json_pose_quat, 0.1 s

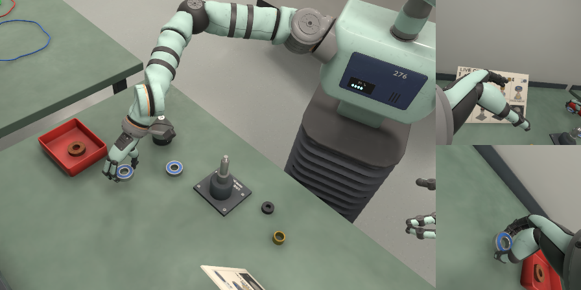R 587 -485 57, 0 0 -100, 95 -32 0, 40, tips 12 13 105, 20 65 105, 5 66 106. L 563 95 348, 0 -84 -55, -100 5 -8, 81, tips 13 10 103, 18 -89 104, 3 -89 105. Base. Camera 993 -79 806, -61 -25 -75, -46 88 8
{"right": {"position": [0.587, -0.485, 0.057], "rotation": [0.002, 0.814, 0.581, 0.001], "gripper": 0.040, "thumb": [0.012, 0.013, 0.105], "index": [0.020, 0.065, 0.105], "middle": [0.005, 0.066, 0.106]}, "left": {"position": [0.563, 0.095, 0.348], "rotation": [0.322, 0.592, -0.651, 0.351], "gripper": 0.081, "thumb": [0.013, 0.010, 0.103], "index": [0.018, -0.089, 0.104], "middle": [0.003, -0.089, 0.105]}, "base": [0.000, 0.000, 0.000]}

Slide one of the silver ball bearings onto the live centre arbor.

{"right": {"position": [0.572, -0.452, 0.089], "rotation": [0.001, 0.794, 0.608, 0.000], "gripper": 0.025, "thumb": [0.014, 0.036, 0.099], "index": [0.019, 0.054, 0.103], "middle": [0.004, 0.054, 0.102]}, "left": {"position": [0.563, 0.095, 0.349], "rotation": [0.321, 0.591, -0.651, 0.352]}}
